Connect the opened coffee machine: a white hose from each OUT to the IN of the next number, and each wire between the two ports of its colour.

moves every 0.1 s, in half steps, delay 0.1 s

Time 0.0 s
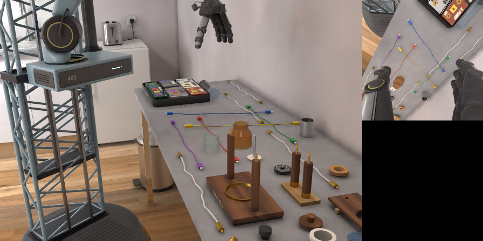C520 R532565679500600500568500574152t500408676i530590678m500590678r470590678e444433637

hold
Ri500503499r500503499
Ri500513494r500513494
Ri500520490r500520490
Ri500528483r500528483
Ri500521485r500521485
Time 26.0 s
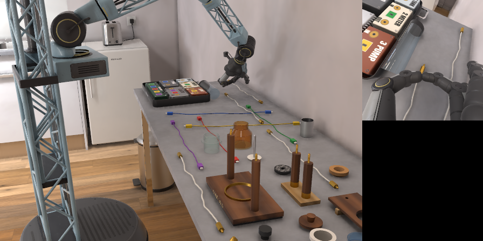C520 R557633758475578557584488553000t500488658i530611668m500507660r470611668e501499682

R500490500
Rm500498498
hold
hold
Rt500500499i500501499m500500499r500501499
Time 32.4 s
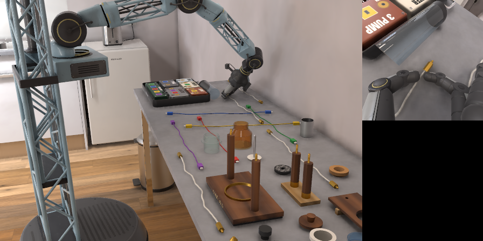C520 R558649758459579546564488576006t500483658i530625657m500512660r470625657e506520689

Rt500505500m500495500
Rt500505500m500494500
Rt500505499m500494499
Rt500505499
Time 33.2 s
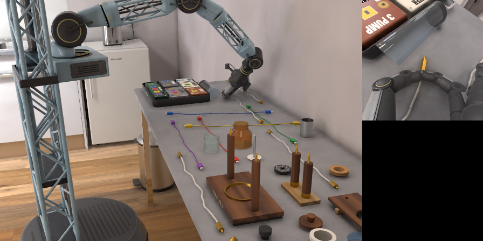C520 R558649758459579546564488576000t500487659i530623658m500507662r470624657e506520689

Ri500492506r500493506
R500502500i500492506r500492506
Rt500508495i500492506
Ri500492505r500492506
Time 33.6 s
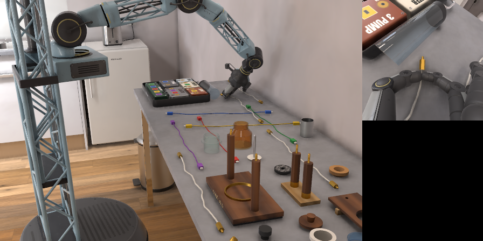C520 R558649758460579547563487576000t500488659i530614665m500506661r470620661e506520689

Ri500492505r500492506
Ri500492505
Ri500492505r500492506
Ri500492504
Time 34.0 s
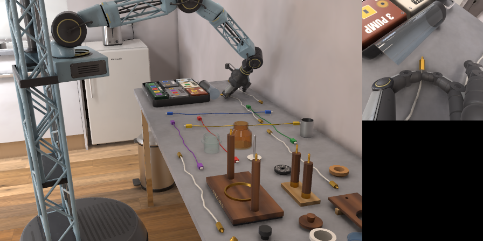C520 R558649758460579547563487576000t500488659i530604672m500506661r470619662e506520689

R496500498i500494503
R496492498i500495502r500492506
R498482499i500496502
R498468499r500492505
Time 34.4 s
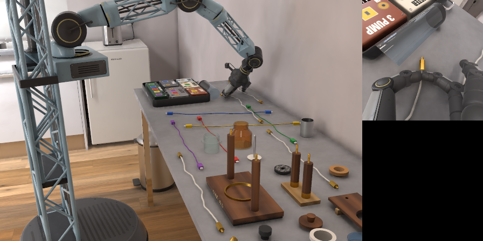C520 R558648758460579547563487576000t500488659i530597675m500506662r470614665e506519688

R500454500r500492505
R500446500r500492505
R500454500r500492505
R500474500r500492504
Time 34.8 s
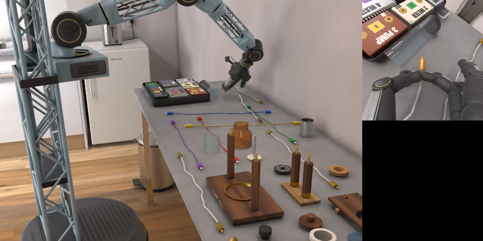C520 R558639758459579546564488576000t500488659i530595676m500506661r470605672e504513688

R500492500
Rr500496502
Rr500496502
hold
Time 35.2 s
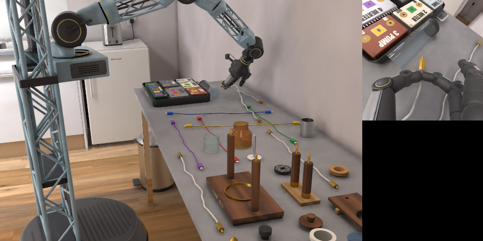C520 R558637758459579546564488576000t500488659i530595676m500506661r470598675e504511688

hold
hold
hold
hold
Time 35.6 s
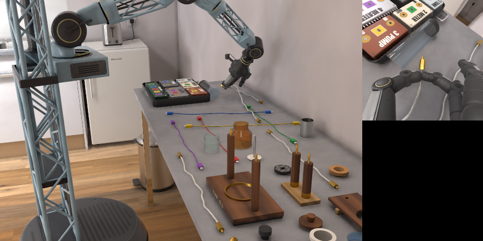C520 R558637758459579546564488576000t500488659i530595676m500506661r470595676e504511688

R501486494495504496500
R500472487492508489500
R495454478484512481500e467406491
R487448472480518477500e454384489
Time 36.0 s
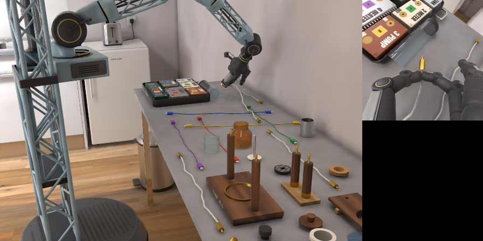C520 R558633756465582545566488574000t500488659i530595676m500506661r470595676e502505688

R471448468475520473500e440372491
R455454465474522472500e432376499
R443460466471522473500e423384508
R433466464470522475500e415392526
